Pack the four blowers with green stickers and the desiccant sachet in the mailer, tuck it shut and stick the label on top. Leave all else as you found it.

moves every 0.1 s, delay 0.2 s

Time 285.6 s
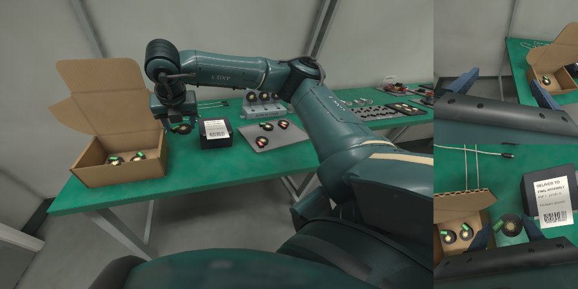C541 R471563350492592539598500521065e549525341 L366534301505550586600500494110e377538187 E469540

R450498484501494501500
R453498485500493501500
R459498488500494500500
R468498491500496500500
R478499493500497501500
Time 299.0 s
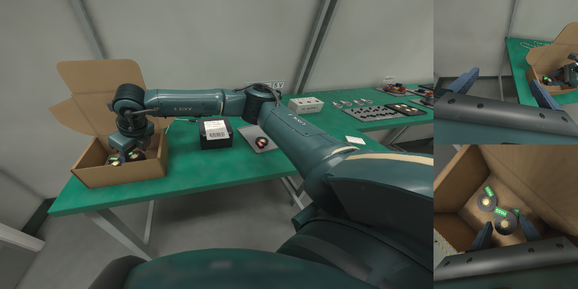C541 R436582337463591516540500592058e530540340 L366535301505550586600500494110e377539187 E469540

R502461500500500500518
R511459502500502500500
R523465504500505500500
R537481505500508500500
R548497506500510499500
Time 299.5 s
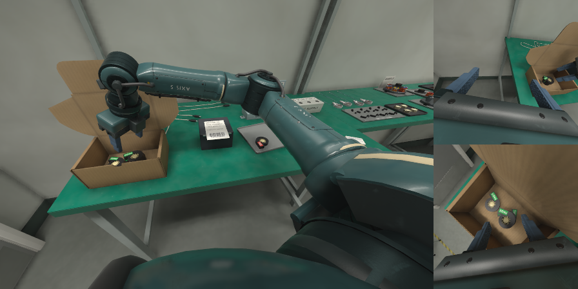C541 R438565337463591517541500591069e531532340 L366535301505550586600500494110e377539187 E469540

R552504507500511499500
R552505507500511500500
R552505507500511500500
R553506507500511500500
R553506507500511500500
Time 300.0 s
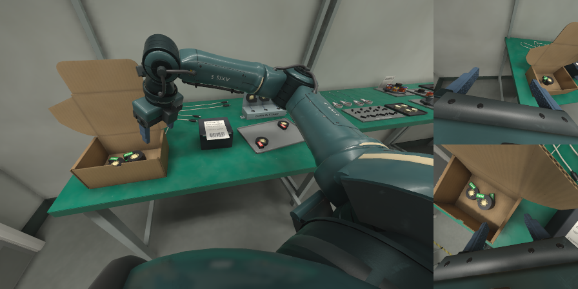C541 R463561340466591523557500582076e552531342 L366535301505550586600500494110e377539187 E469540

R553505507500511499500
R553505506500511499500
R552505506500511500500
R551505507499511500500
R553505507499511499500
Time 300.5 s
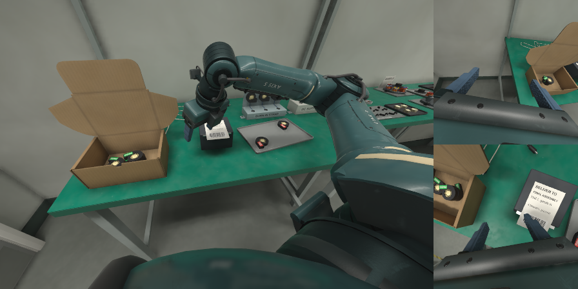C541 R492564344472591531573500569076e579534337 L366535301505550586600500494110e377539187 E469540

R552505506500511499500
R552505506500511500500
R553505507500511500500
R553504507500511499500
R552504506500511499500
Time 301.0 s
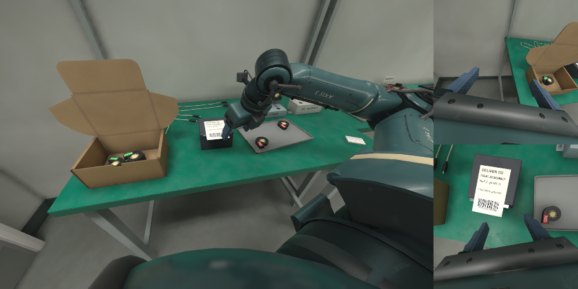C541 R521567348478591535585500552076e605537320 L366535301505550586600500494110e377539187 E469540

R551505506500511500500e528503456
R553505506500511500500e524505455
R553504506500511500500e519505457
R552504506500511500500e514503460
R553505507500511499500e511502461
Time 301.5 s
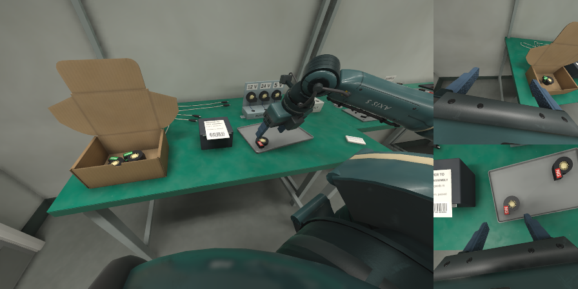C541 R550569351486591539594500533076e621538295 L366535301505550586600500494110e377539187 E469540

R553505507500511499500e508503464
R553505506500511500500e505504469
R552504506500511500500e503503474
R552505506500511499500e502503478
R552505506501511499500
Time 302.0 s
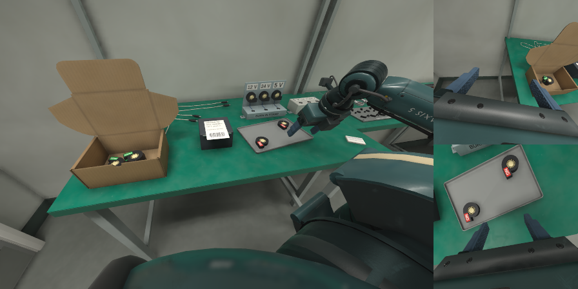C541 R579572355494591541599500513076e627540275 L366535301505550586600500494110e377539187 E469540

R552504506501511500500
R553504506500512500500
R553505506500512500500e500501492
R552505506500511500500e500502496
R552504506500511499500e500501500
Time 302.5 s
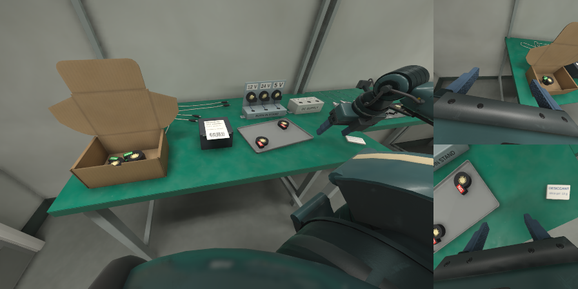C541 R608574358504591542600500491076e628540265 L366535301505550586600500494110e377539187 E469540

R549504505500510499500e500500502
R543504505501509499500e500500504
R533502504501507500500e500500504
R522501503500505500500
R511501501
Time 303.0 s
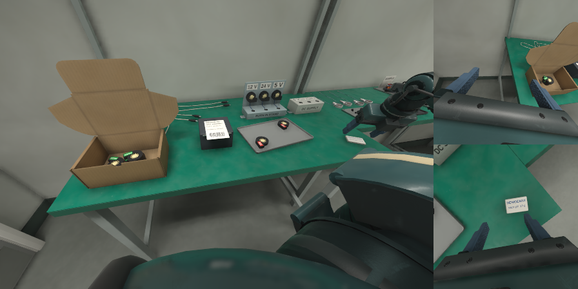C541 R636577361512591541596500472076e628541265 L366535301505550586600500494110e377539187 E469540

hold
R500500500
hold
R500501501
R501504503
R502509506
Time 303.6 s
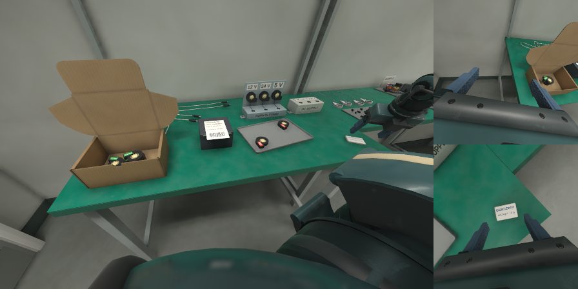C541 R642577362513591540595500468076e628540266 L366535301505550586600500494110e377539187 E469540

R504515509
R505519511500501500500
R503519510
R502516508
R502511505
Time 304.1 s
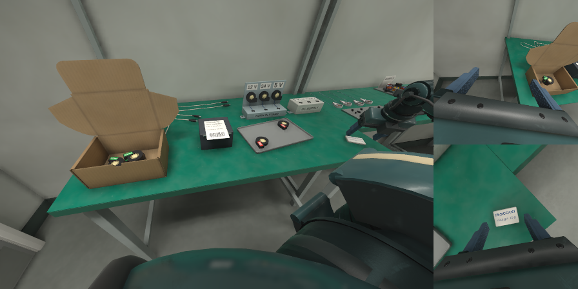C541 R643583365513591540595500467076e628541269 L366535301505550586600500494110e377539187 E469540

R501508503
R501504502
Re500503501
Le500499500
R500500500500500500497
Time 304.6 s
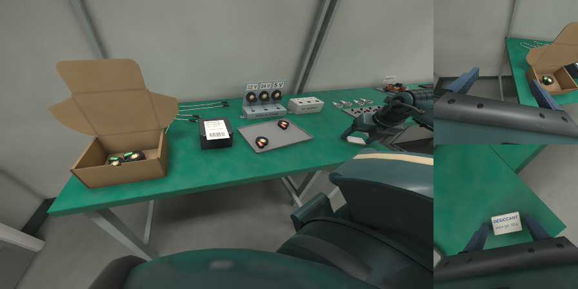C541 R644589368514591540594500467076e627541272 L366535301505550586600500494110e377539187 E469540

hold
R500501500500500500497
hold
R500501500500500500497
hold
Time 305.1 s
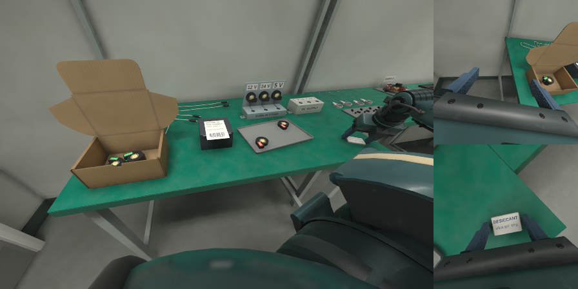C541 R644589368514591540594500467071e627541272 L366535301505550586600500494110e377539187 E469540

R500500500500500500497
hold
R500500500500500500497
hold
R500500500500500500497
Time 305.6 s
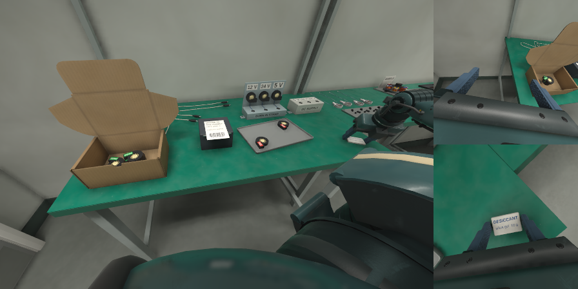C541 R644590368514591540594500467065e627541272 L366535301505550586600500494110e377539187 E469540

hold
R500500500500500500497
hold
hold
R500500500500500500497
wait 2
R500492500e500502501
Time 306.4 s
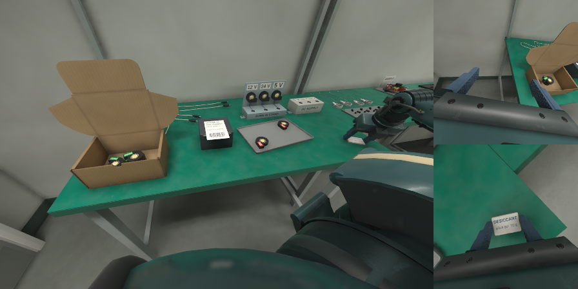C541 R644589368514591540594500467057e627541272 L366535301505550586600500494110e377539187 E469540

R499483500500500500497e500501501
R492474499500498500500e500500499
R482471498500496500500
R467479496500493500500
R454490494500490500500
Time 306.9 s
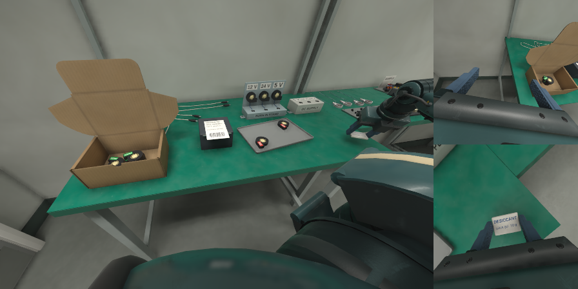C541 R642581368513591540595500469056e627541272 L366535301505550586600500494110e377539187 E469540

R448495493500488500500e500502495
R446496493500488500500
R446497493500488500500
R447497493500488500500
R448496493499488501500e500502507
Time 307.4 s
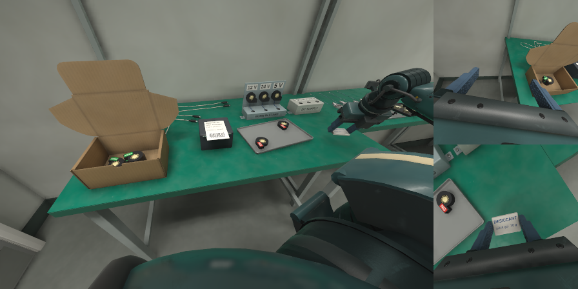C541 R616576365506590542599499488056e627541269 L366535301505550586600500494110e377539186 E469540

R447496493499488501500e499504513
R447496493500488501500
R447496493500488501500
R448496493500488500500
R448496493500488500500
